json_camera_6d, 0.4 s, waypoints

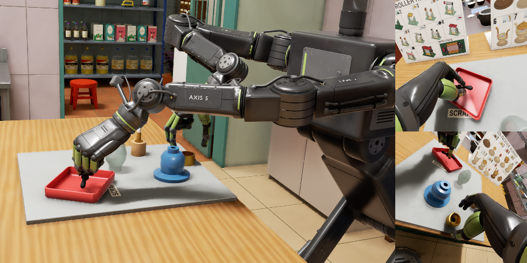R -23 28 1252, -7 95 29, -98 -1 -21, 66, tips 15 6 125, 24 87 125, 7 88 126, -10 40 66, -21 40 60. L -248 85 1056, -31 79 53, 75 -14 65, 0, tips 10 -35 125, 18 -55 126, 6 -45 63, -10 -43 56, -22 -42 51. Base. Camera 459, 7 -96 -29
{"right": {"position": [-0.023, 0.028, 1.252], "rotation": [0.203, 0.297, -0.933, -0.977, -0.005, -0.214], "gripper": 0.066, "thumb": [0.015, 0.006, 0.125], "index": [0.024, 0.087, 0.125], "middle": [0.007, 0.088, 0.126], "ring": [-0.010, 0.040, 0.066], "little": [-0.021, 0.040, 0.060]}, "left": {"position": [-0.248, 0.085, 1.056], "rotation": [-0.581, -0.601, 0.548, 0.751, -0.136, 0.647], "gripper": 0.000, "thumb": [0.010, -0.035, 0.125], "index": [0.018, -0.055, 0.126], "middle": [0.006, -0.045, 0.063], "ring": [-0.010, -0.043, 0.056], "little": [-0.022, -0.042, 0.051]}, "base": [0.000, 0.000, 0.000]}

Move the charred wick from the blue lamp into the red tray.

{"right": {"position": [-0.023, 0.028, 1.253], "rotation": [0.203, 0.297, -0.933, -0.977, -0.005, -0.214], "gripper": 0.067, "thumb": [0.015, 0.006, 0.125], "index": [0.024, 0.087, 0.125], "middle": [0.007, 0.088, 0.126], "ring": [-0.010, 0.040, 0.066], "little": [-0.021, 0.040, 0.059]}, "left": {"position": [-0.250, 0.094, 1.059], "rotation": [-0.581, -0.601, 0.548, 0.751, -0.136, 0.646], "gripper": 0.000, "thumb": [0.017, -0.060, 0.116], "index": [0.020, -0.032, 0.115], "middle": [0.006, -0.045, 0.063], "ring": [-0.011, -0.042, 0.056], "little": [-0.021, -0.041, 0.051]}, "base": [0.000, 0.000, 0.000]}
